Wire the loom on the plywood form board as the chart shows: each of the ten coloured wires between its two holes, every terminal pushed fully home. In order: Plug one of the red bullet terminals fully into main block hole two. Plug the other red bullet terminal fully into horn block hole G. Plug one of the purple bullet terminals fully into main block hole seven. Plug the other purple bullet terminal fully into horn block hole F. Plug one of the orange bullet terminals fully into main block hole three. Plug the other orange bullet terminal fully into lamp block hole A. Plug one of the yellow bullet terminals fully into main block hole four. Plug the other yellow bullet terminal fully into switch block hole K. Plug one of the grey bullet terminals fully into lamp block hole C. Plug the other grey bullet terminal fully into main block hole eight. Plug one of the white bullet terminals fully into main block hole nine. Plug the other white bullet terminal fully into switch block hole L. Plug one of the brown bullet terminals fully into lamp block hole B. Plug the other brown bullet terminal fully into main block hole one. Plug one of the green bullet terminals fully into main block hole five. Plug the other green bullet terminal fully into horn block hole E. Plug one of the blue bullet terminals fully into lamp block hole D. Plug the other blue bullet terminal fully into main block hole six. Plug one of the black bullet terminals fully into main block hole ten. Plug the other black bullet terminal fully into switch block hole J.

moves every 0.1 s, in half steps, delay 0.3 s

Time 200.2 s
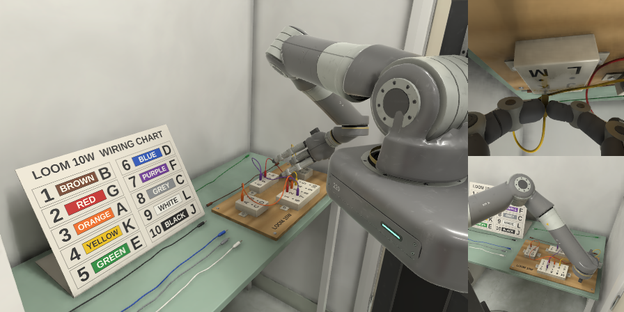C522 R560622542446568550428493431001t500486659i530597676m500511661r470595676e535515461

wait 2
R498510500t500522483i500501499m500466472r500502499
R498502500t500512491i500511494m500480486r500514493
R498500500t500499497i500524485m500499496r500521487
Rt500495499i500523485m500507499r500525483
R496496502t500494499i500516489m500508499r500516489
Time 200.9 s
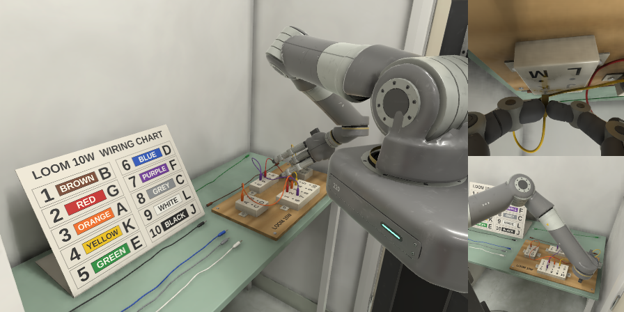C522 R560622542446568550427493432001t500486659i530597675m500510661r470596676e534515461

R494492504i500509492m500508501r500510492
R492490506t500497500m500503501r500504496e492502498
R492492506t500499500i500503497
R496496504
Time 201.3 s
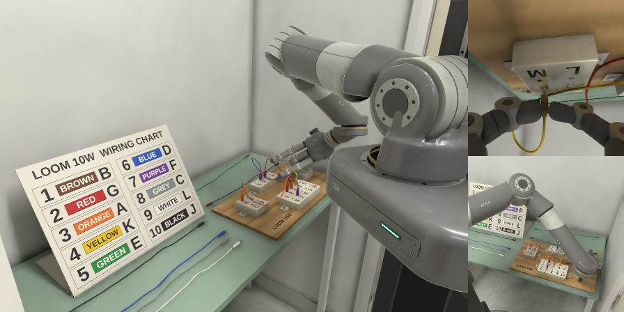C522 R560622542447568550427493432011t500482658i530621660m500516659r470622660e534514461

Rm500499500
Rr500501500
hold
Rt500504500m500496500
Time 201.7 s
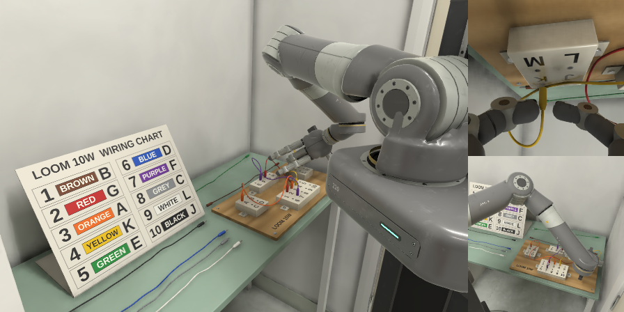C522 R558620543447568550427493432014t500480657i530624657m500518660r470624657e532514460

Rt500505500m500495500
Rm500495500
Rt500504500m500495500
Rt500504500m500495500
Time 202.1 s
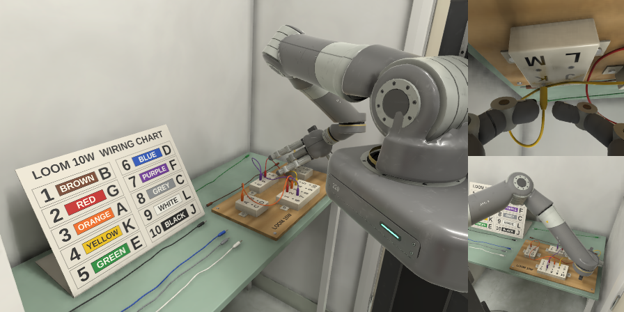C522 R559620543447568550427493432011t500482658i530625657m500516660r470625657e533514460

Rt500498500m500495500
Rt500503498i500499501m500494496r500499501
Rt500511494i500495504m500482489r500496503
Rt500518489i500493506m500474481r500492506
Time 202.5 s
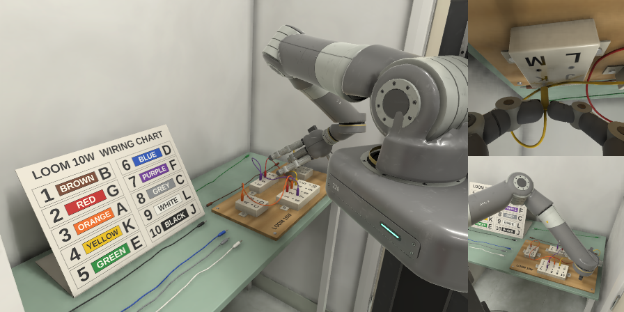C522 R559620543447568550427493432003t500485658i530625657m500511661r470625657e533514460

Rt500519488i500492506m500472479r500492507
R498500498t500519487i500492506r500492506
R498504500t500520487i500492506m500471478r500492506
R498506500i500492505r500492506
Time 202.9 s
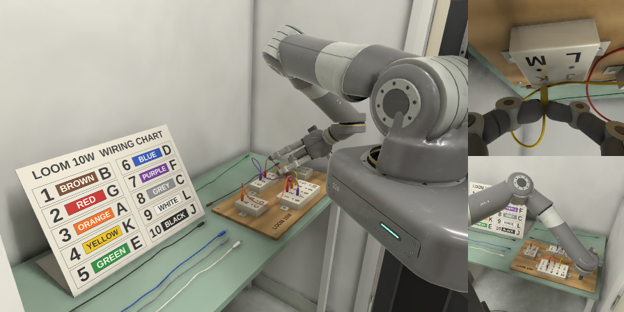C522 R559620543447568550427493432001t500485658i530620661m500509660r470619662e533514460

R498510500i500492505r500497502
R498514500i500492505
R498518498i500492504
R500520496i500492504r500499501
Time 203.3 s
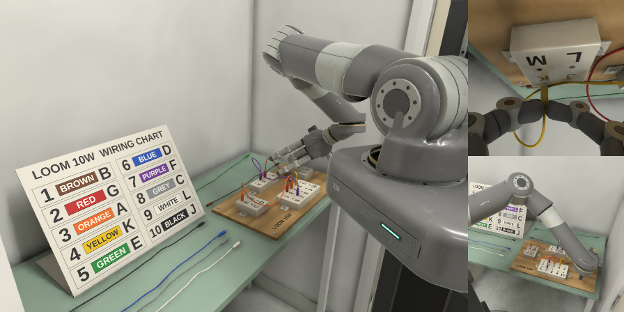C522 R559620544447568550427493432001t500485658i530610668m500509660r470607671e533515460

R500524498i500492504r500497502
R498526498i500494504
R498526496r500499500
hold
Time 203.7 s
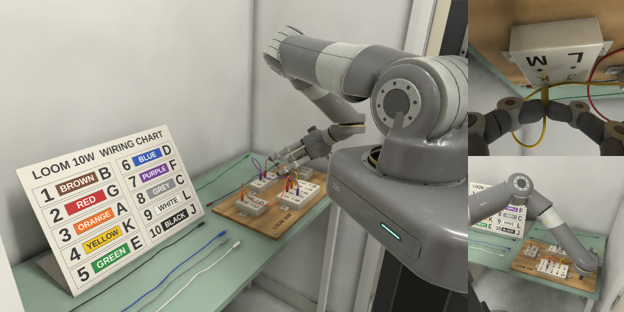C522 R558621544446568550427493432000t500486658i530606670m500509660r470608670e533515460

R498526496i500492504m500471479r500499500
Rr500496502
Rr500494503
hold
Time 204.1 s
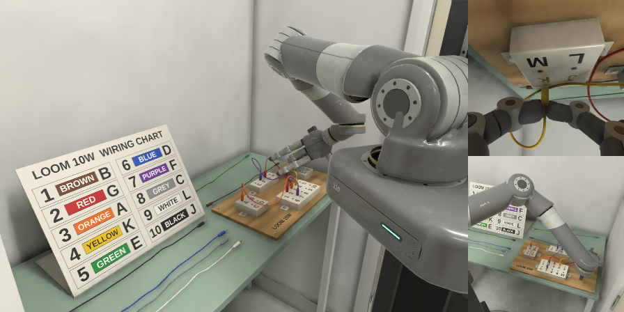C522 R558621544446568550427492432000t500486657i530606670m500509660r470605672e534516461

Ri500493504r500496502
R498526498r500496502
R498528498
hold
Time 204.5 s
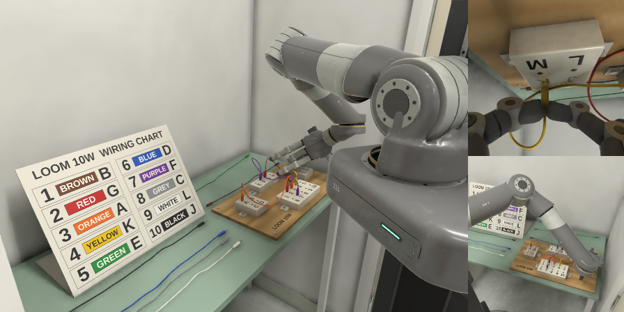C522 R558621544445568549427491432000t500486658i530606670m500509660r470600674e534516461

hold
R498514498t500517490i500496503m500474482r500501499
R498502500t500508495i500505497m500486491r500513493
R498500500t500498499i500510494m500502498r500521487
R500500500t500495500i500517488m500508500r500521486
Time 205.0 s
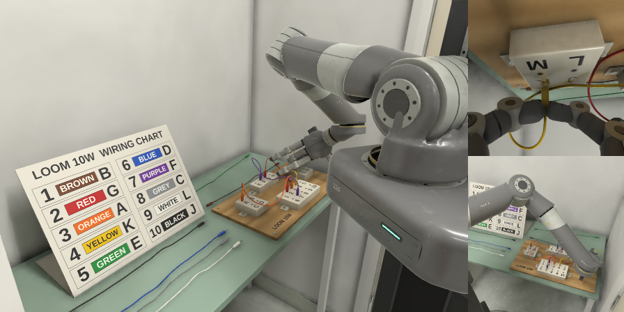C522 R558621544445568549427491432000t500486657i530606670m500509660r470597676e534516461

R500498500t500494500i500515489m500509501r500517487
R502494498502500498500t500494501i500510492m500508501
R504486492504500498500t500497501m500503501r500506495
R507482488t500499500
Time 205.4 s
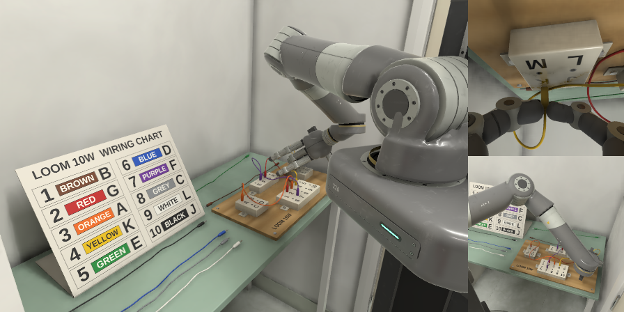C522 R558621544446568550427492432006t500484657i530618662m500513659r470617664e533515460

R509480488504498498500t500501500m500499500
R509480490504498498500
R506486492m500499500
R504490496502500500500
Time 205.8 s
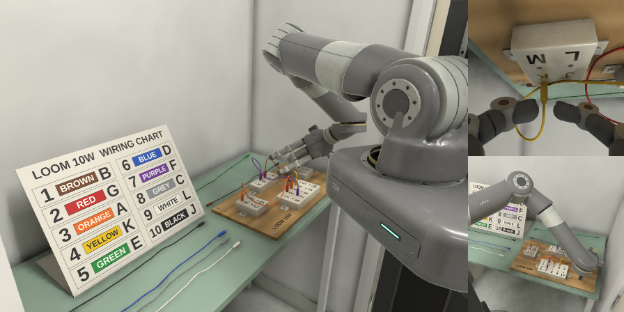C522 R559618542447568551427495432015t500480658i530625657m500518660r470624657e532512460

R502496498
hold
hold
R500504500
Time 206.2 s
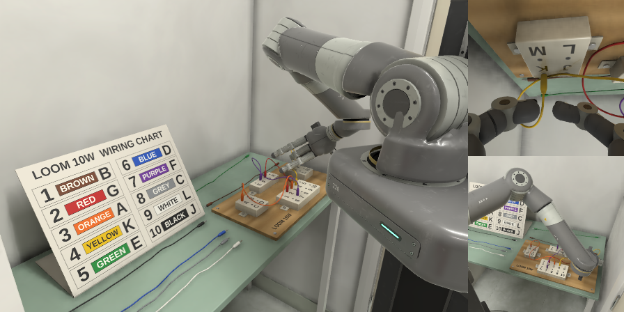C522 R561615541447567552428497431013t500481658i530625657m500517660r470624657e532510459

R500510500
R500518500
R500522500
R500524500
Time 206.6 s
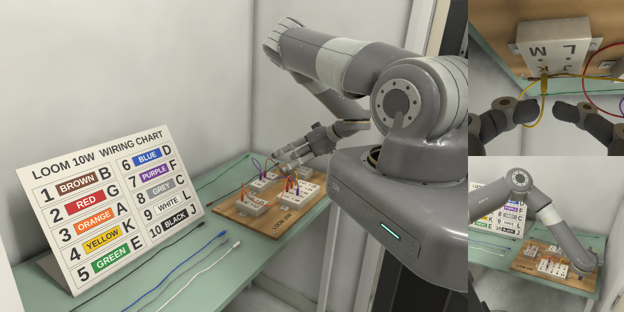C522 R561616541447567552428496431013t500481658i530625657m500517660r470624657e533511460

R498524500
R498520502
R498514504
R498508502e496514500
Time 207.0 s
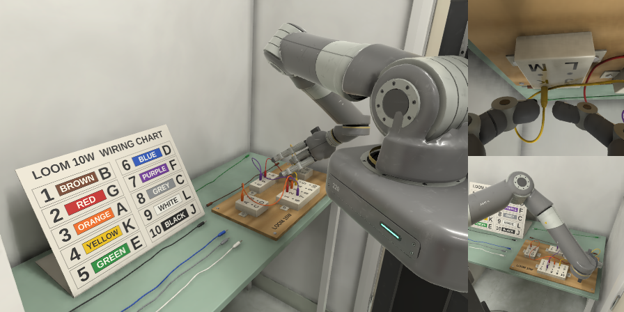C522 R561621541447567552428496431013t500481658i530625656m500517660r470624657e533514460

R498504502
hold
hold
hold
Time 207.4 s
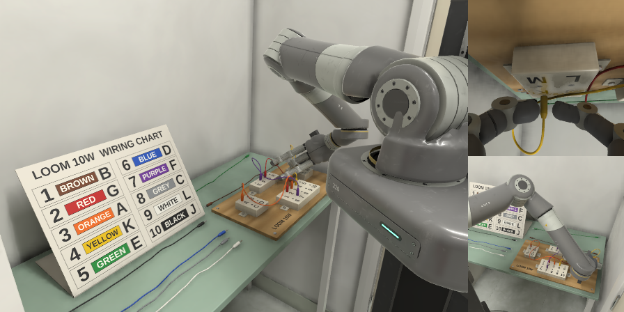C522 R560623542447567552428496431013t500481658i530625656m500517660r470624657e533517460

Rt500505500m500495500
hold
Rm500495500
Rt500504500m500495500
Rt500499500m500495500
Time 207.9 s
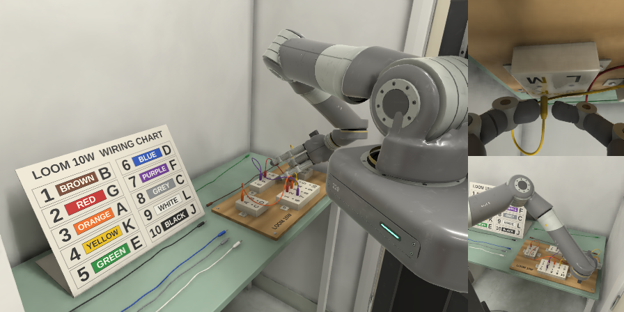C522 R560623542447567552428496431007t500484658i530625656m500514660r470624657e533517460

Rt500498500m500495500
Rt500500499m500499499
R500498500t500510495i500497502m500486491r500497503
R502496500t500519489i500494505m500474480r500493506
